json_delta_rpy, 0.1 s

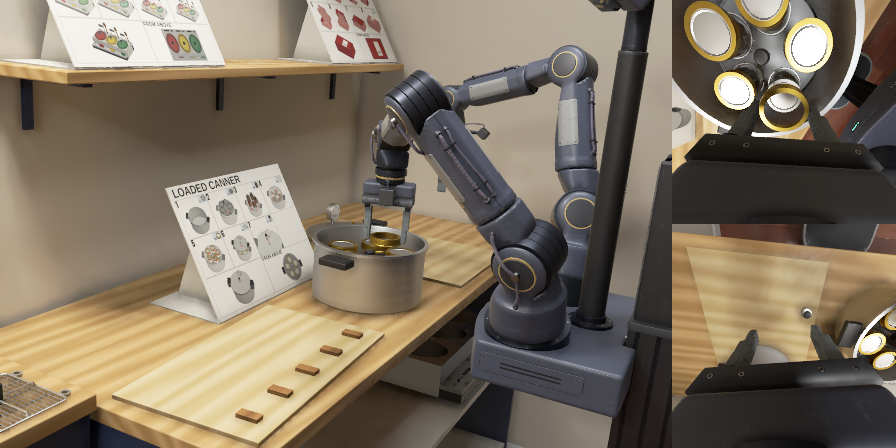R 431 -339 232, 0 0 -100, -17 99 0, 76. L 426 22 171, 0 0 -100, -96 -29 0, 70. Base. Camera -241 1505 613, 46 -85 -25, -87 -49 7

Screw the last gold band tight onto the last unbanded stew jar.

{"left": {"position": {"x": -0.2, "y": 0.5, "z": -3.9}, "grip": 0.53}}
